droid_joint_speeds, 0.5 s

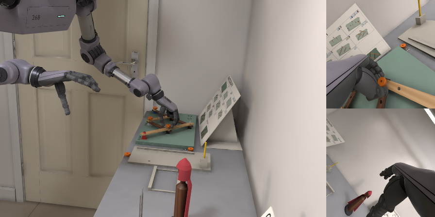R joints -35 30 140 -161 20 168, 351 -149 346, 70 8 -71, 60 48 64, 96, tips 15 -12 123, 26 105 124, 5 106 125, -16 106 122, -40 102 103. L joints -23 31 91 8 -37 37, 341 494 65, -2 0 -100, -93 -38 2, 28, tips 15 -26 125, 22 -68 125, 5 -68 126, -11 -40 65, -27 -38 59. Torso joints 579. Base. Camera 1070 -998 690, -43 85 -31, 88 47 6

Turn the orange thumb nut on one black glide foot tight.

[0.00, -0.01, -0.01, 0.02, 0.00, -0.03, 0.00, 0.000, 0.000, 0.000, 0.000, 0.000, 0.000, 0.000, 0.000, 0.000, 0.000, 0.000, 0.000, 0.000, 0.000, 0.000, 0.44, -0.42, -0.25, -0.83, -1.16, 1.66, 0.71, 0.000, 0.000, 0.000, 0.000, 0.000, 0.000, 0.000, 0.000, 0.000, 0.000, 0.000, 0.000, 0.000, 0.000, 0.000, 0.000, 0.000, 0.000, 0.000]
